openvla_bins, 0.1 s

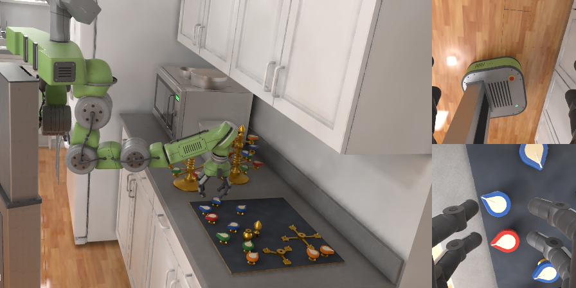R -15 175 1787, -17 81 56, 97 6 22, 46, tips 18 -31 147, 18 31 147, -18 31 146, -18 -31 147. L -785 -29 2268, -13 93 35, 91 -2 41, 126, tips 18 74 147, 18 -74 147, -18 -74 147, -18 74 147. Base. Camera 893, 13 -93 -35

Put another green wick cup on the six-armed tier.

133 140 111 123 115 120 92 128 128 128 128 128 128 128 128 128 128 128 128 128 128 128 128 128 128 255 128 128 128 128 128 128 128 128 128 128 128 128 128 128 128
